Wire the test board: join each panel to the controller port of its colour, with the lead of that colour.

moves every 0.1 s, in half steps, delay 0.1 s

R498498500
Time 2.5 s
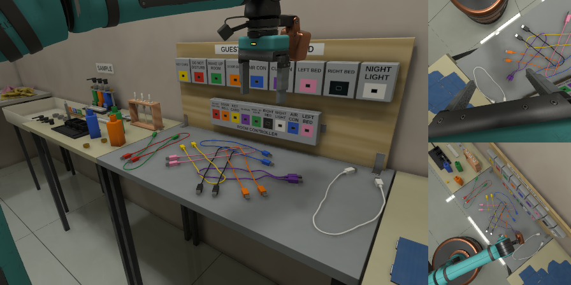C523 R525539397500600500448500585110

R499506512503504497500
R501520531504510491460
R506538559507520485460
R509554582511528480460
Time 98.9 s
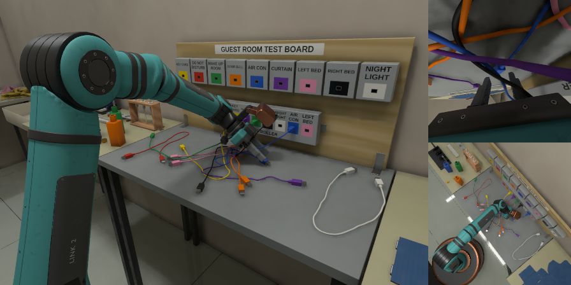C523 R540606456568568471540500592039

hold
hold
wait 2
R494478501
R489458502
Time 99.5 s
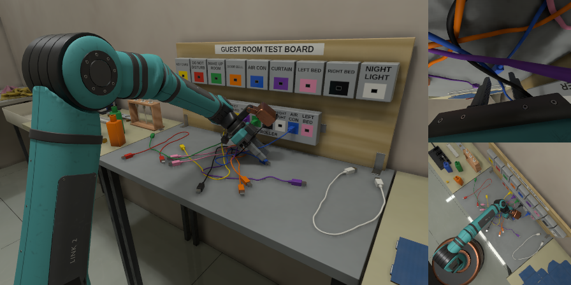C523 R541606456568568471540500592039

R483432504
R481420502
R481432494
R481452484500500500476
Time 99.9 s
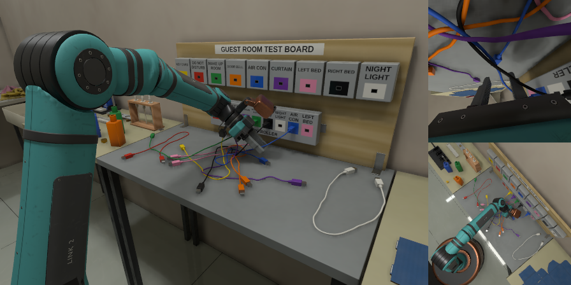C523 R538598457568568471540500592039

R484476472
R485494468
R494520470
R505546479
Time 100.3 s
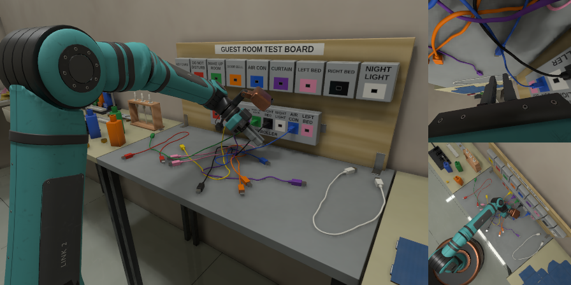C523 R536592454568568471540500592015

R511562486
R515562489
R512550492
R508534493
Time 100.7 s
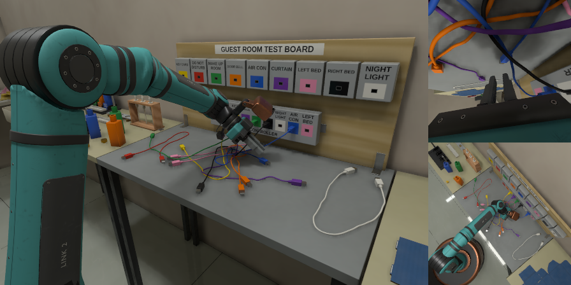C523 R537601452568568471540500592015

R503518497
hold
hold
hold
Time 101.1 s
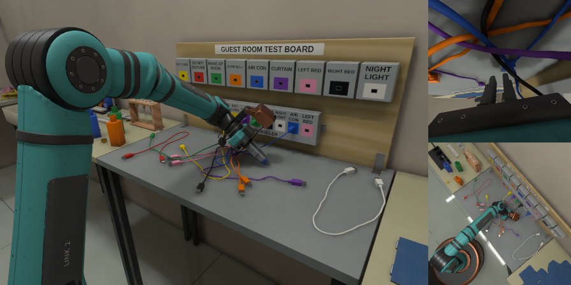C523 R538606451568568471540500592015

hold
R502498502500500500523
R505498507
R507500514
R508500518
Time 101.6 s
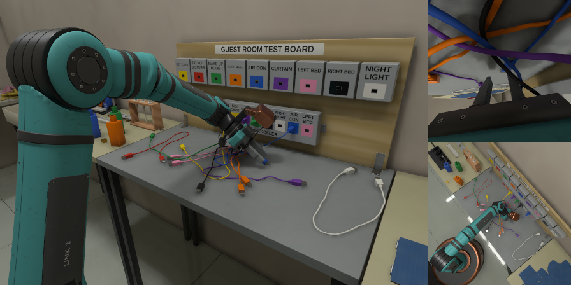C523 R538606452568568471540500592038

R510502519
R510500519
R507500514
R504498509
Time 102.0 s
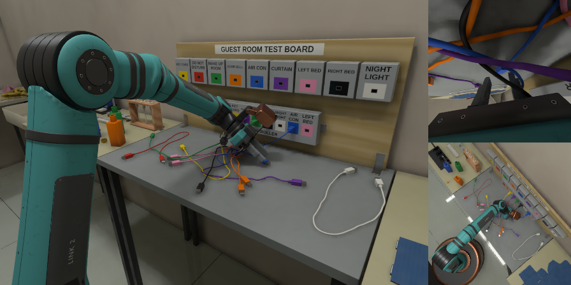C523 R540606455568568471540500592038

hold
hold
hold
hold
hold
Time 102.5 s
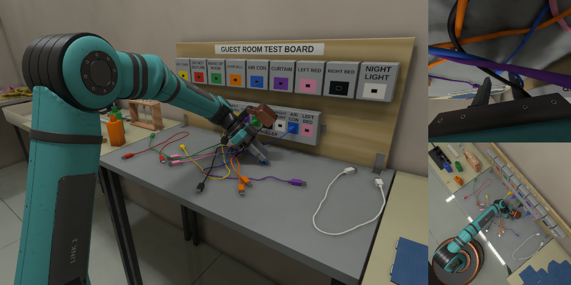C523 R540606456568568471540500592038

R500508500
R500516500
R502520502
R500518500
hold
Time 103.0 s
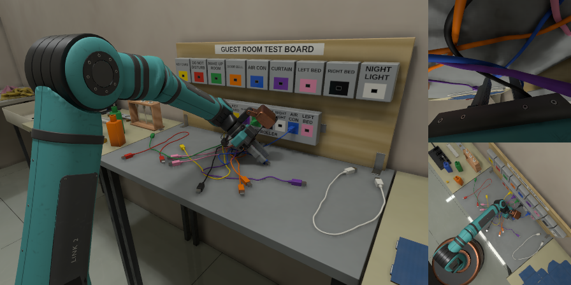C523 R541609457568568471540500592038

R498506498
hold
R500500498500500500462
hold
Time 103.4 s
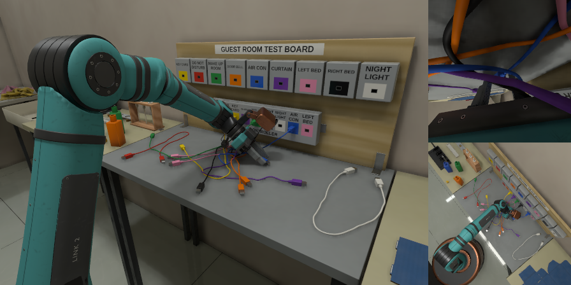C523 R540610457568568471540500592038

hold
hold
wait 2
R494478499
R489458502
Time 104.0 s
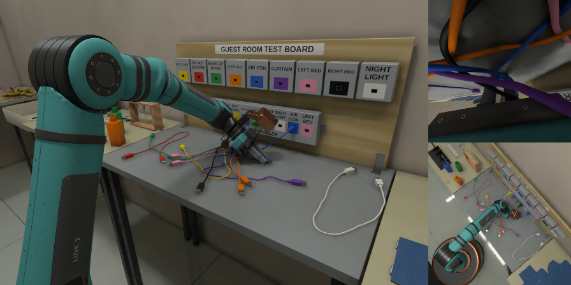C523 R541611457567568471540500592016

R483432504
R480416506
R480410506
R482414506
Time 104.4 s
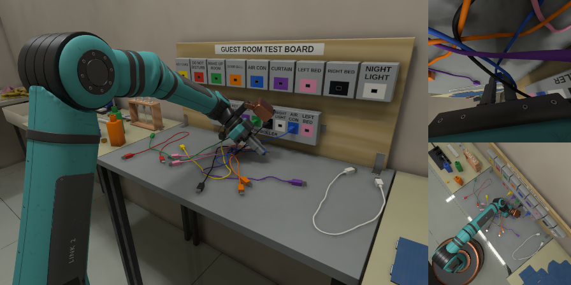C523 R538601458567568471540500592016

R485432505
R489454502
R494472501
hold
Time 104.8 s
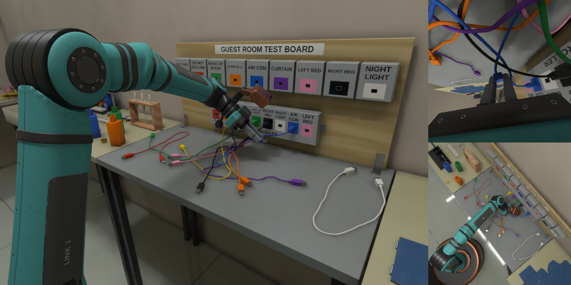C523 R536590459567568471540500592016

hold
hold
R498496498
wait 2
R497478495502494500500
R493460492500486500500
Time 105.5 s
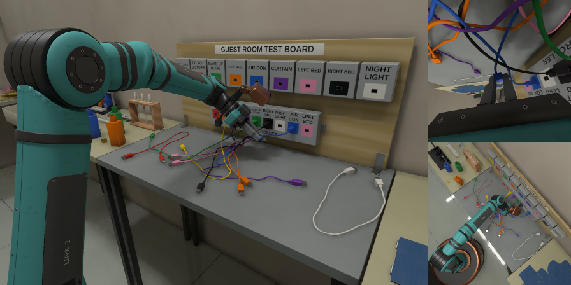C523 R536589459568568471540500592016

R490440492500472500500
R487432493500460500500
R488428499502454498500
R485426501502450498500
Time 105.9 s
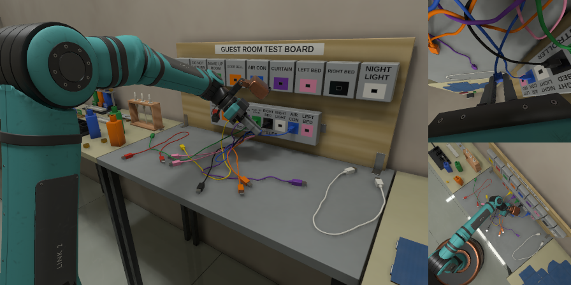C523 R534582458571568479528501596016

R485426505502448498500
R482428508500448498500
R481428514500448498500
R477428520500448498500
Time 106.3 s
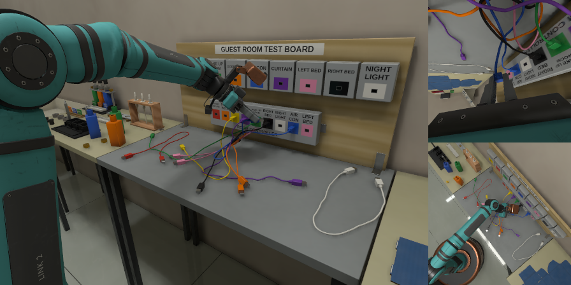C523 R532571459574567500500500600016

R476430525502448498500
R475432531502448498500
R475436540502450498500
R478440546502448498500
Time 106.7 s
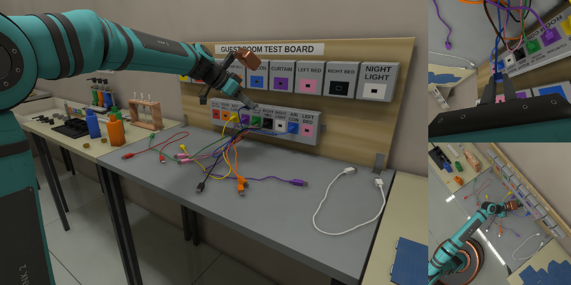C523 R528559464571567524468500595016

R484446554502448498500
R493452558502448500500
R503460562502448500500
R512466566502450498500
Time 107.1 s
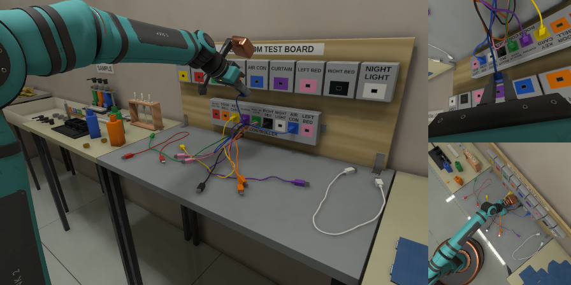C523 R526552472563566541445500584016

R523474564502454498500
R528480559504462499500
R526488549502474500500
R521492533502484500500
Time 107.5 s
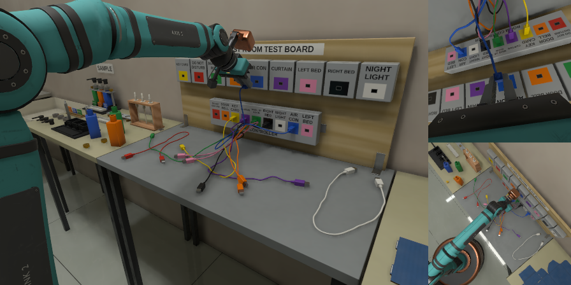C523 R529548483550566556426500567016

R514494521
hold
hold
hold
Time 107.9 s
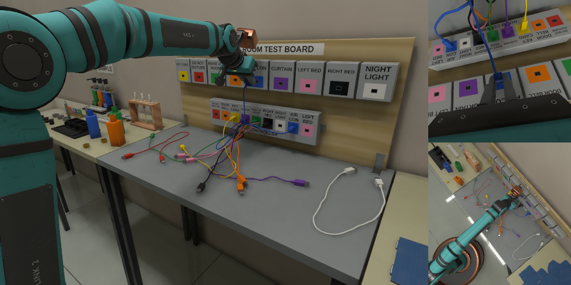C523 R531547488546565560421499561016

hold
hold
hold
R505496505
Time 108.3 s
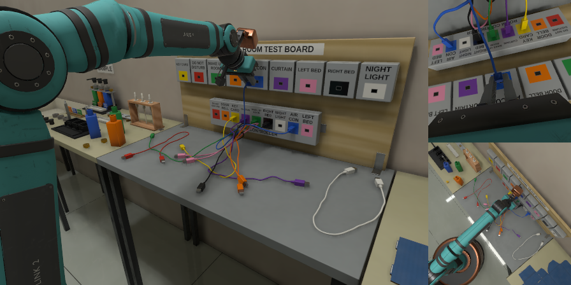C523 R532547488546565560421499561016

R512496513
R517498518
R517498518
R512496513500502498500
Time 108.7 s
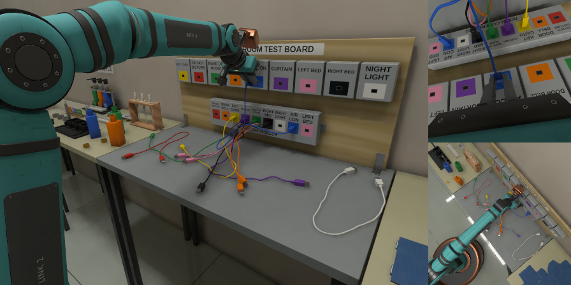C523 R534547490546566560421499561016

R508494508
hold
hold
hold
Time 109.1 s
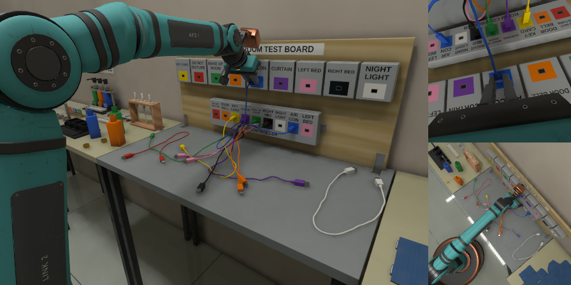C523 R535547492547565560422500562016

hold
R503496503
R507496506
R510496510
R510496510
R508496508502500498500
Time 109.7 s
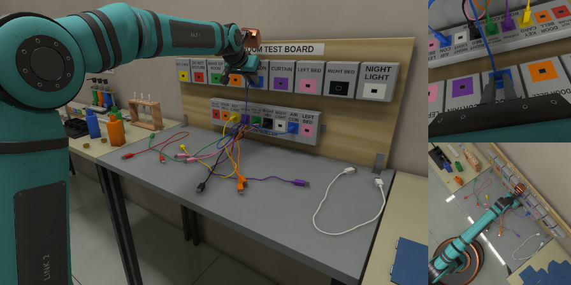C523 R536547493547566559422500562016

R507496506
hold
hold
hold
R502496500
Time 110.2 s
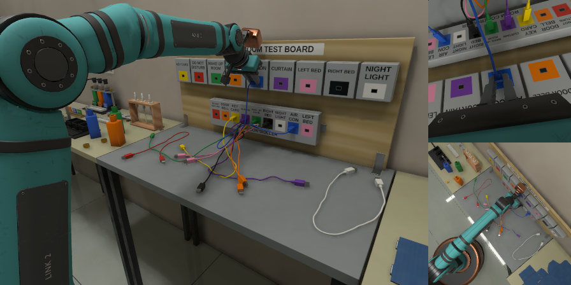C523 R536547494547565559421500562016

R499496496500500500500
R497496495
hold
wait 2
R499496496500500500511
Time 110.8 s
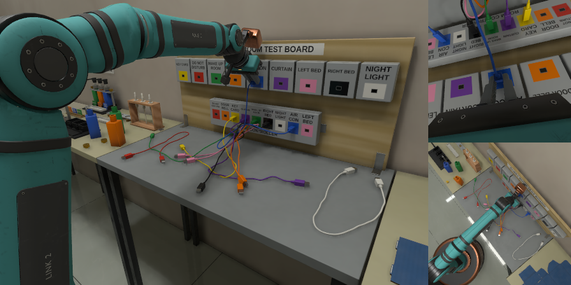C523 R536547494547565559421500562016

hold
hold
hold
hold
hold
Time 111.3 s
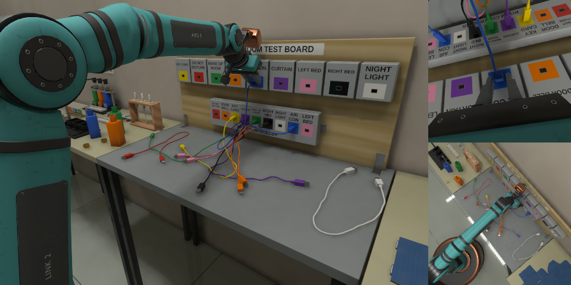C523 R536547494547566559421500562027

R487482483
R474470470500496500500
R457468452500486500500
R447478445500474500500
R443490444500464500500
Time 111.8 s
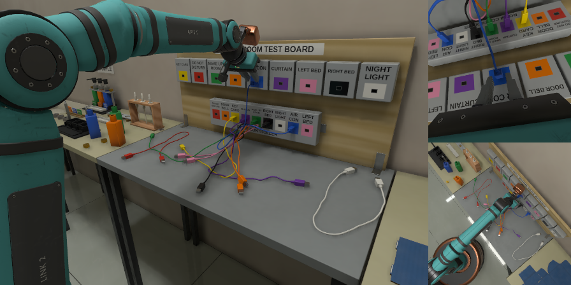C523 R533544490545565560420500560027

R442494448500456500500
R439494450500452500500
R439494452500448502516
R439492452500448502500
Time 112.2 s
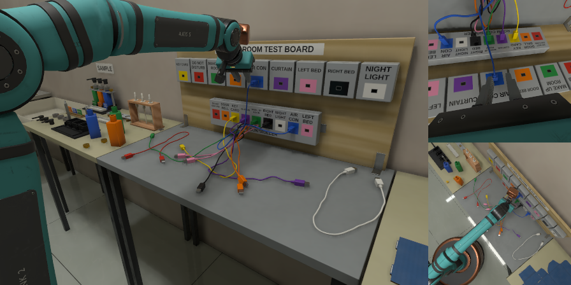C523 R524543482531566569409500541027

R439494454500448502500
R437494453500448500500
R434498455500448500500
R432500454500448500500
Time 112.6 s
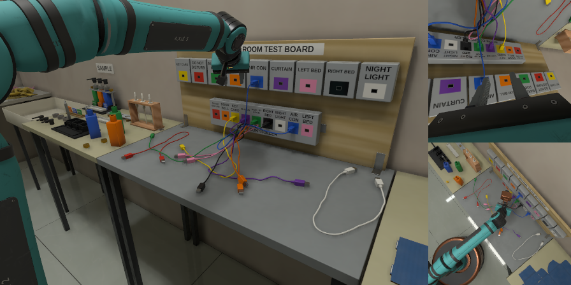C523 R514543474510566574401500514043

R432502456500448502500
R431508460500448502500
R431512462500448502500
R430518466500448500500
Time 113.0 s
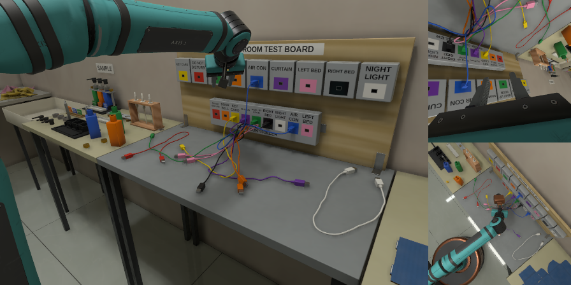C523 R503543468489566574401500485043

R427520468498448500500
R428526472498448500500
R429532476498448502500
R434538481498448502500
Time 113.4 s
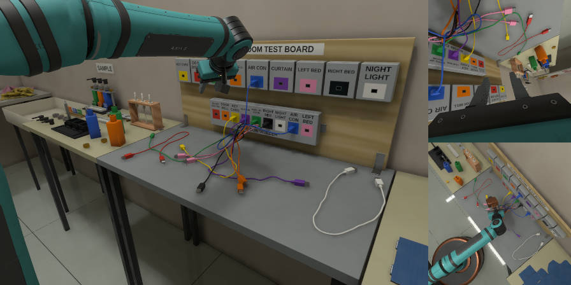C523 R490547462466566567411501454043

R438544484498446502500
R443550488498446500500
R451556489498448500500
R459560493498448500500
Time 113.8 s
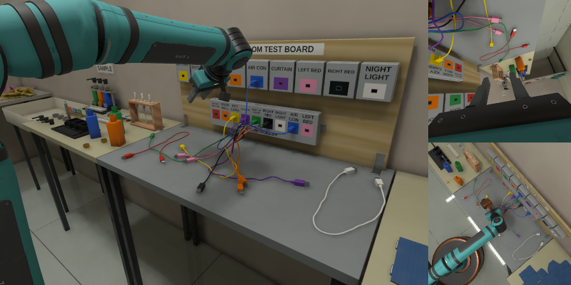C523 R482553460450566556426501433043

R466562495498448502500
R473564500498448502500
R479566502498448502500
R485568503500450500500
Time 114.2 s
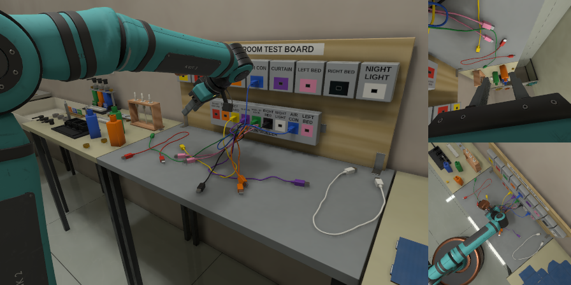C523 R476563460437567539448500415043

R491572504500452500500
R497584512500462500500
R504600519498472500500
R513610525
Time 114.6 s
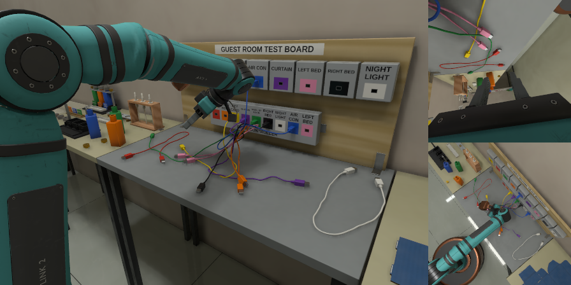C523 R474575461429567521472501404043

R516606528
R515584524500498500500
R513560517
R508532508
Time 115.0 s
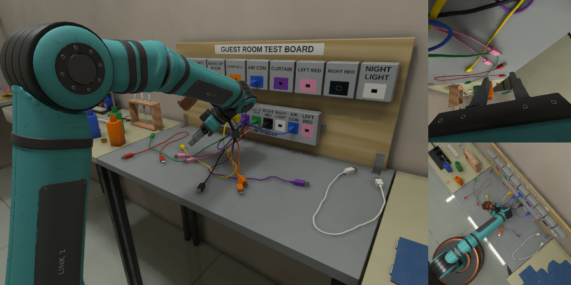C523 R476593466427567516479500402043

R505516503
hold
hold
hold
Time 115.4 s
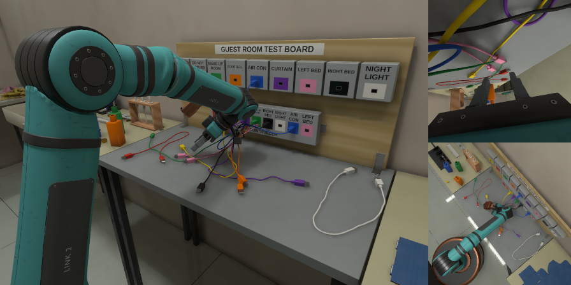C523 R477597467427567516479500402043

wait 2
R494510499503504507500
R491522502505506513500
R487540503505510522500
R487548505507512524500
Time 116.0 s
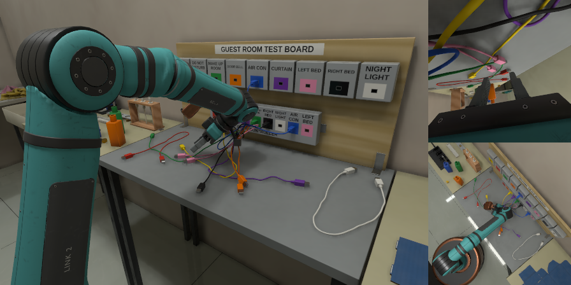C523 R476600467425564518477500403043

R489552502506510520500
R492544500
R487530495
R481516492
